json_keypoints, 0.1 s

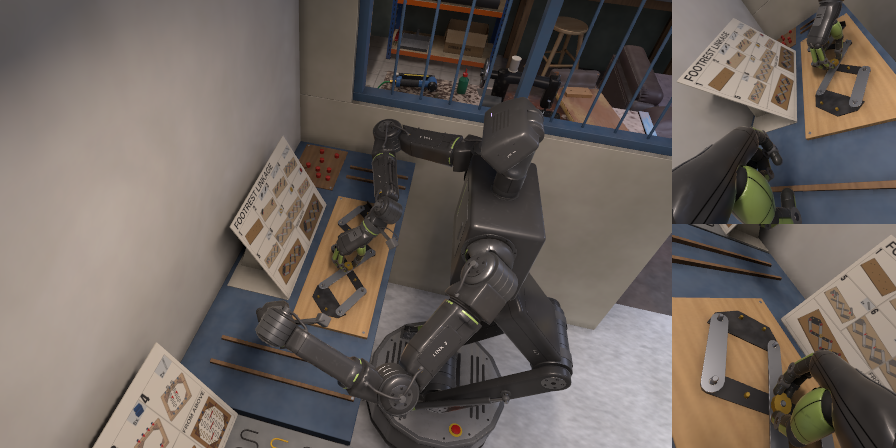R 379 20 837, 0 1 -100, 89 46 0, 17, tips 12 31 124, 24 61 124, 7 65 125, -10 43 56, -22 42 50. L 490 340 920, 0 0 -100, -38 93 0, 18, tips 17 -24 106, 17 -70 108, 6 -43 74, -10 -40 66, -21 -39 60. Base. Camera 270 936 1950, 12 -69 -71, -98 -21 4
{"right": {"points": [378.9, 19.0, 956.7, 362.1, 11.7, 836.6, 395.1, 28.6, 836.7], "thumb": [12.3, 31.1, 123.5], "index": [23.9, 61.0, 124.3], "middle": [7.0, 65.4, 125.0], "ring": [-10.4, 43.3, 55.6], "little": [-22.2, 42.4, 50.4]}, "left": {"points": [490.3, 340.0, 1039.7, 482.8, 357.3, 919.7, 497.0, 322.4, 919.7], "thumb": [16.6, -24.1, 106.3], "index": [16.8, -70.5, 107.6], "middle": [6.4, -43.1, 73.9], "ring": [-9.9, -40.0, 65.9], "little": [-21.2, -38.8, 59.8]}, "base": [0.0, 0.0, 0.000]}

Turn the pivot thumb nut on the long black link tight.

{"right": {"points": [380.3, 19.3, 956.7, 369.0, 17.0, 836.7, 390.4, 20.8, 836.6], "thumb": [20.3, 68.1, 106.5], "index": [20.9, 45.0, 118.3], "middle": [5.0, 43.4, 115.0], "ring": [-10.6, 43.5, 55.4], "little": [-21.8, 42.6, 50.0]}, "left": {"points": [490.4, 339.9, 1039.8, 482.6, 357.3, 919.8, 496.8, 322.3, 919.8], "thumb": [16.4, -23.3, 106.0], "index": [16.7, -71.0, 107.7], "middle": [6.4, -43.1, 74.0], "ring": [-10.0, -40.4, 65.4], "little": [-20.9, -38.7, 59.8]}, "base": [0.1, 0.0, 0.000]}
